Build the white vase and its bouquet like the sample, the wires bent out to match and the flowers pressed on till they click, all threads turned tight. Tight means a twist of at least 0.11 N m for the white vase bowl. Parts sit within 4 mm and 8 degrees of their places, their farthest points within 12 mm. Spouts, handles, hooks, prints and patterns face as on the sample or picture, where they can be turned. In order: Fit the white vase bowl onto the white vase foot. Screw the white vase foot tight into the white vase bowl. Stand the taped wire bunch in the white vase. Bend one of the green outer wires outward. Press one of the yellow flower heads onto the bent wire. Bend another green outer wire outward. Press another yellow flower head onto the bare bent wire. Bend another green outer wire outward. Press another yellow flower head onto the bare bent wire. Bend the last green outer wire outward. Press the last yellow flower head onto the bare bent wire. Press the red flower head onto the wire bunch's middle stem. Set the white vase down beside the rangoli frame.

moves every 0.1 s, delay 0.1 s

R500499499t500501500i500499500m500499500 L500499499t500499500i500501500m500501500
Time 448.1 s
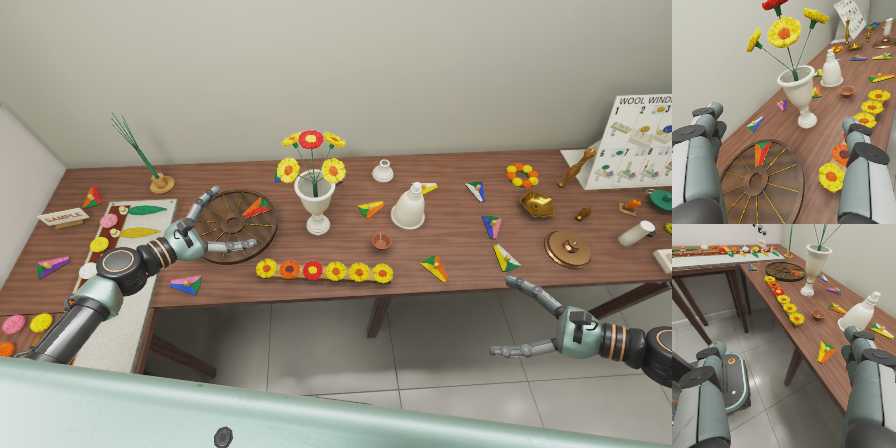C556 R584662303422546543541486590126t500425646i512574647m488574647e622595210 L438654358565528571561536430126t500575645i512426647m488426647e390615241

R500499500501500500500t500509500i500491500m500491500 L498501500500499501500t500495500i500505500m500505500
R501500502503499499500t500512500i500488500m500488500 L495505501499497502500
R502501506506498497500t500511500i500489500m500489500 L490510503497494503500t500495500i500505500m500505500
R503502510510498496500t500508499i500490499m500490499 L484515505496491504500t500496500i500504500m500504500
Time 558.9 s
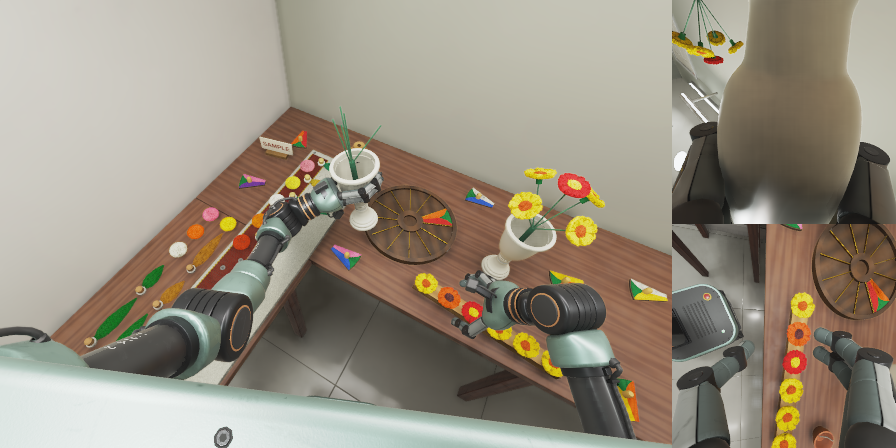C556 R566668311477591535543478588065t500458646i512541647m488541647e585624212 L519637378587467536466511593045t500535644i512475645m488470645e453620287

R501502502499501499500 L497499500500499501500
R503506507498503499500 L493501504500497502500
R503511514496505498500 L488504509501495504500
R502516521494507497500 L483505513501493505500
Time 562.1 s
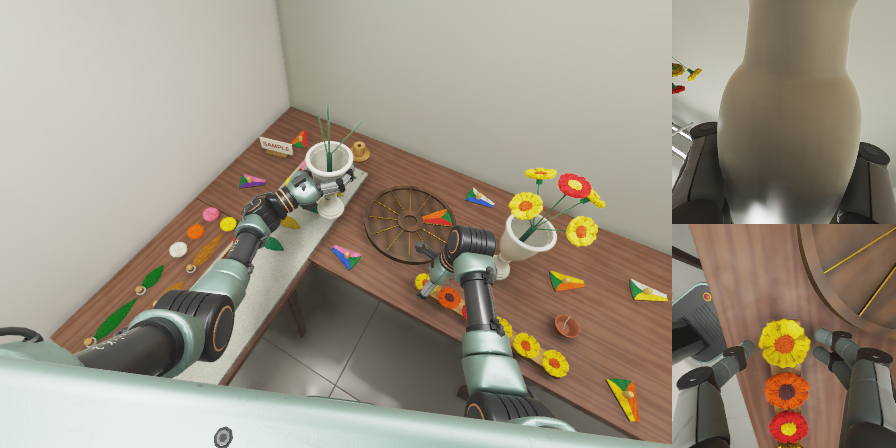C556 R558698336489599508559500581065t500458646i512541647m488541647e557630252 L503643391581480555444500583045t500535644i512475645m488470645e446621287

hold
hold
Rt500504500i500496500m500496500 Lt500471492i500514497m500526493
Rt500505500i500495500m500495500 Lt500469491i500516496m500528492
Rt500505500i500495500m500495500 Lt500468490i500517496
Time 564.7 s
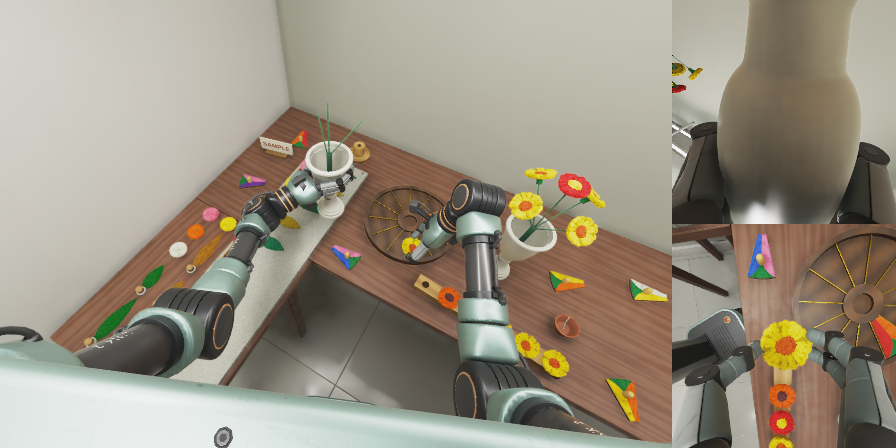C556 R544670349471595512553505585046t500469645i512532646m488533646e554627262 L503643391581480554445500583044t500534643i512477644m488470645e446621287

R473452532503493513500
R479450530503492513500
R482446529502492513500 L501498499
R488443528501492512500
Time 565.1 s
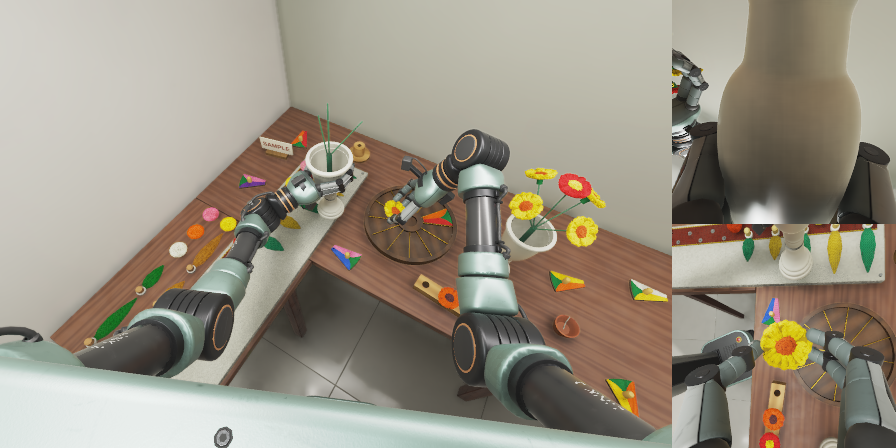C556 R533650363452587512542511590046t500469645i512532646m488533646e554619277 L503644390581480554445500583044t500534643i512477644m488470645e446621287

R494442526501492511500
R500443523501493510500
R504446519501494509500
R507451515500495508500
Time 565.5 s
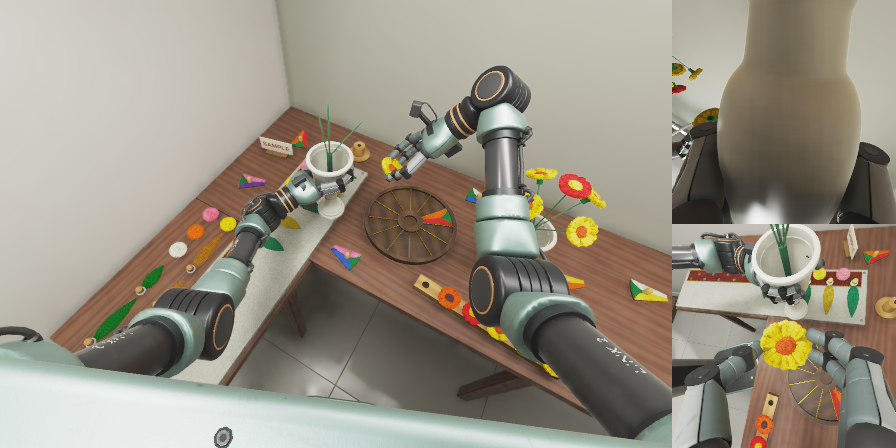C556 R531626374438578506529516594046t500469645i512532646m488533646e559606292 L503644390581480554445500583044t500534643i512477644m488470645e446621287

R508461510500496506500
R507472507500498505500
R504483503500499503500
R502491500
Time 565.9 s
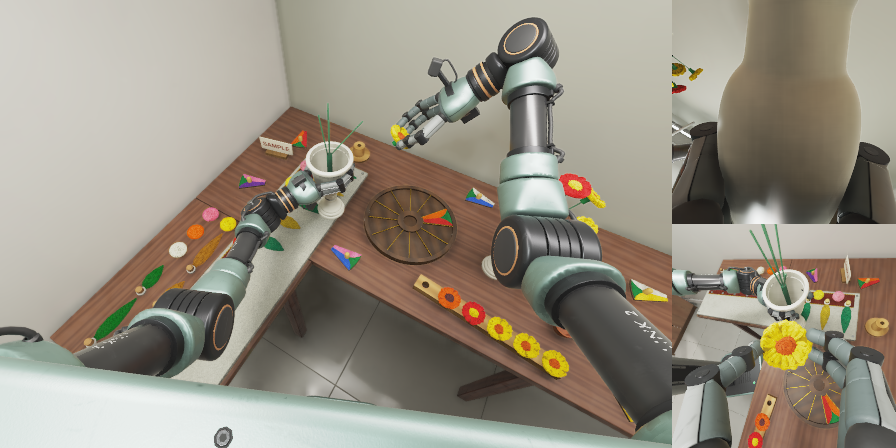C556 R533612379432573503523518596046t500469645i512532646m488533646e565594301 L503644390581480554445500583044t500534643i512477644m488470645e446621287

R501496499
hold
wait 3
R499499498
R499500497
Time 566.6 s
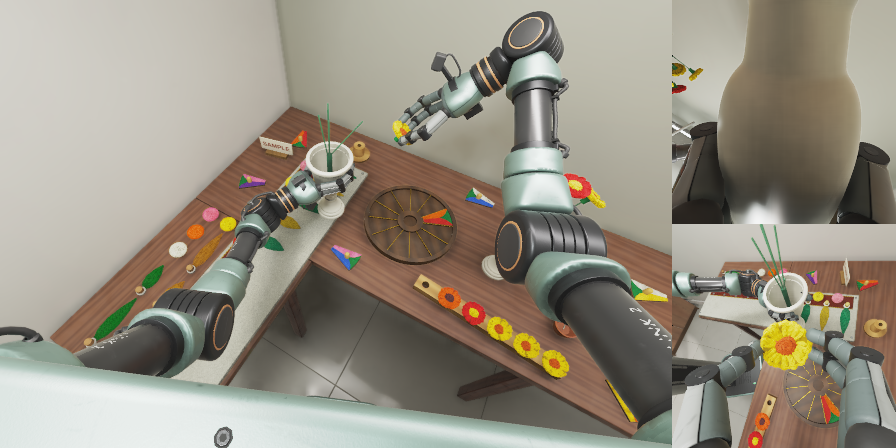C556 R534610379431573503523518596046t500469645i512532646m488533646e566592302 L503644390581480554445500583044t500534643i512477644m488470645e446621287

hold
R500499498
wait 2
R496496500
R491493502
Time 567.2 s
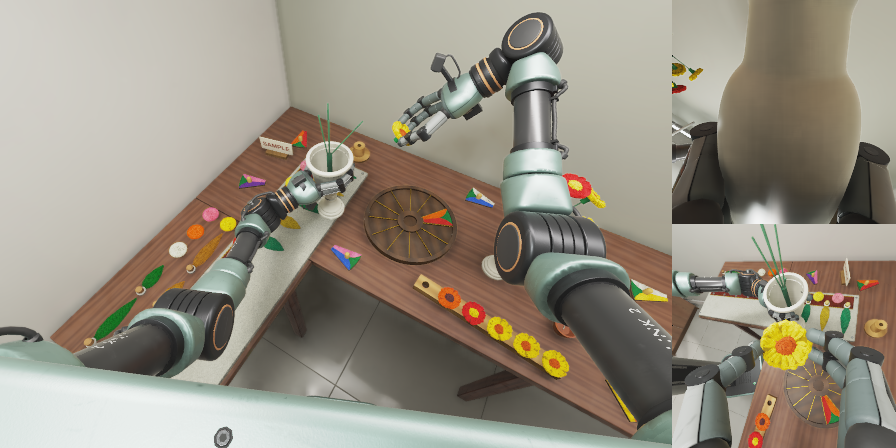C556 R534611379431573503523518596046t500469645i512532646m488533646e565593302 L503643390581480554445500583044t500534643i512477644m488470645e446621287

R484489505500499499500
R480486507499499499500
R475484508
R476485508500500499500
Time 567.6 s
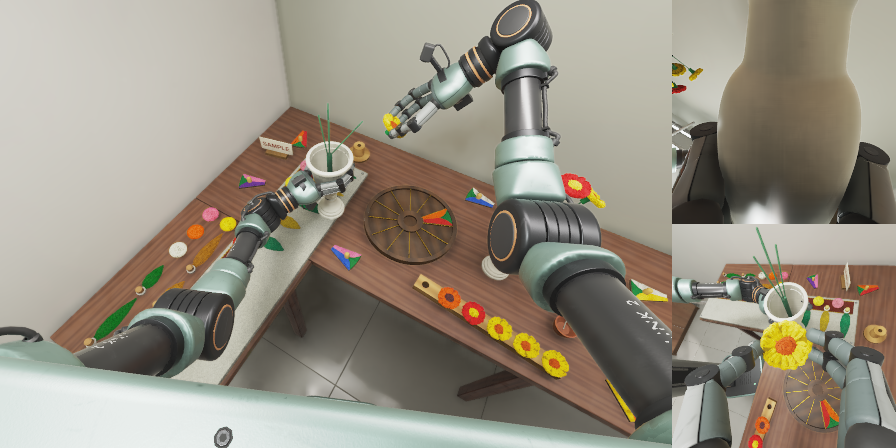C556 R528607382432573502522519596046t500469645i512532646m488533646e562588305 L503643390581480554445500583044t500534643i512477644m488470645e446621287

R479488507500500499500 Li500513498
R484492504
R490498501
R493502499
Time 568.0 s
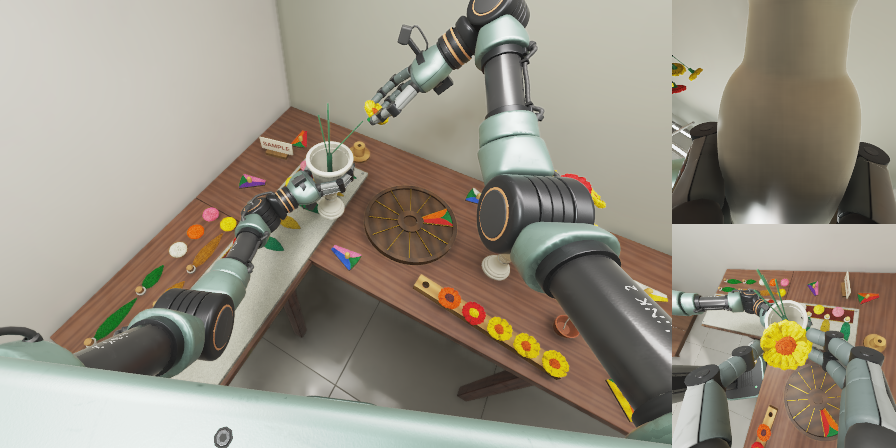C556 R519602385433574501522519596046t500469645i512532646m488533646e557581308 L503644390581480554445500583044t500534643i512476644m488470645e446621287

R495504498
R495505497
R495504497500500499500
R493503497500500498500
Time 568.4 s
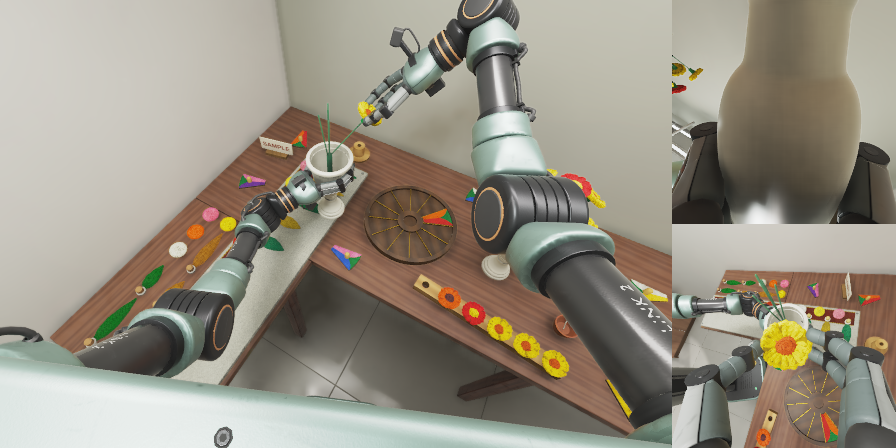C556 R516604386433574501522519596046t500469645i512532646m488533646e555581307 L503644390581480554445500583044t500534643i512476644m488470645e446621287

R492501498501500498500
R491502498501500497500
R491504497500500496500
R490506497500500496500
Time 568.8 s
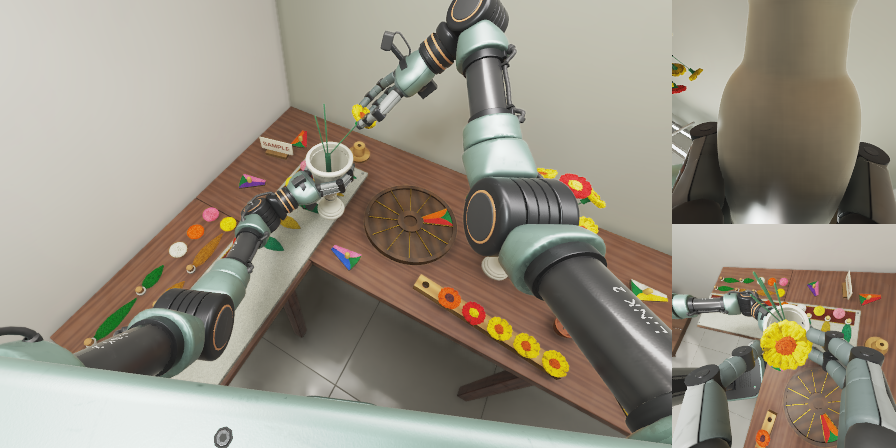C556 R513606386435576502523518596046t500469645i512532646m488533646e553582307 L503644390581480554445500583044t500534643i512476644m488470645e446621287

R489508497500500497500
R489509496500500497500
R491510496499500497500
R492511496499500497500t500533488m500470491 Li500519494m500524494
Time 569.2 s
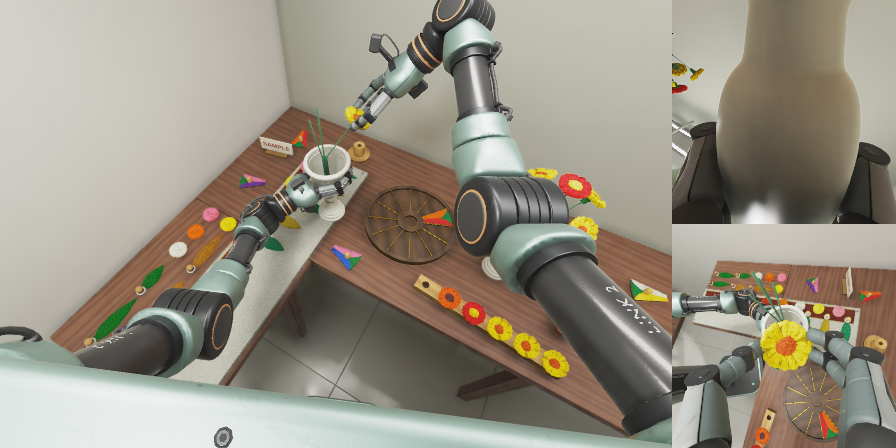C556 R510607386439579502524516596046t500470644i512532646m488533646e550581307 L502645390581479554445502583044t500535643i512476644m488471644e446621287

R493510496t500534486m500471491
R495508496
R499506495499500501500
R503503495499500503500
